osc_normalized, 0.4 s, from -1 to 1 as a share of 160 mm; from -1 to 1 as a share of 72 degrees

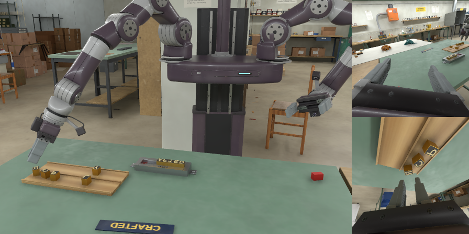R 466 -584 919, 25 -46 -85, 89 46 1, 25. L 304 244 1033, 82 -56 -7, -56 -77 -31, 94. Base. Camera 1263 -89 1312, -95 -8 -31, -8 100 0

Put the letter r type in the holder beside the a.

[0.002, -0.015, -0.009, -0.006, -0.001, 0.002, 0.47, 0.000, 0.000, 0.000, 0.000, 0.000, 0.000, -1.00, 0.000, 0.000, 0.000]
